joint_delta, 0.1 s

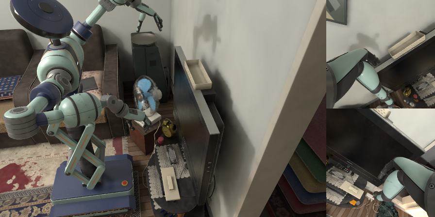R joints 34 108 -35 134 -104 47 -136, 415 -385 603, 3 3 -100, 100 2 3, 40, tips 15 21 124, 21 74 125, 4 77 125, -12 77 122. L joints 130 18 -84 83 -88 97 -115, 522 31 902, 0 0 -100, -100 0 0, 96, tips 15 12 123, 21 -106 124, 4 -106 125, -13 -107 122. Torso joints 459. Camera 415 -1203 1416, 11 75 -65, 99 -15 -1

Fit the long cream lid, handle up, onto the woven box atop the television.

R446450453472374445547504t500496500i500501500m500499501r500500500
